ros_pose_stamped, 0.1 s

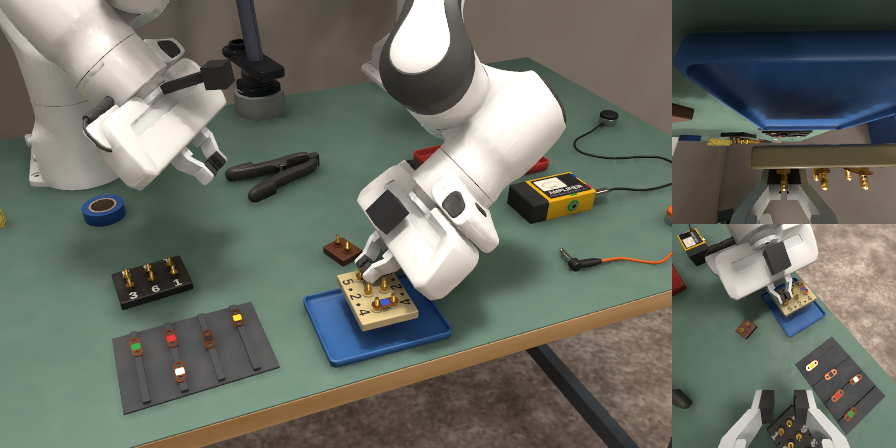R 485 -281 179, 47 47 -75, 70 -71 0, 16. L 619 -149 63, -17 -74 -65, 97 -23 0, 5. Camera 1119 -487 529, -72 42 -56, 52 85 -2
right_pose: {position: {x: 0.4850, y: -0.2812, z: 0.1788}, orientation: {x: -0.865, y: -0.355, z: -0.328, w: 0.135}}
right_gripper: {position: 0.0163}
left_pose: {position: {x: 0.6189, y: -0.1486, z: 0.0630}, orientation: {x: 0.714, y: 0.562, z: -0.327, w: 0.260}}
left_gripper: {position: 0.0046}

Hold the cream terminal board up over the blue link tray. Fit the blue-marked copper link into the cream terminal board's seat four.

right_pose: {position: {x: 0.4852, y: -0.2812, z: 0.1789}, orientation: {x: -0.865, y: -0.355, z: -0.328, w: 0.135}}
left_pose: {position: {x: 0.6192, y: -0.1489, z: 0.0627}, orientation: {x: 0.712, y: 0.565, z: -0.323, w: 0.262}}
left_gripper: {position: 0.0000}
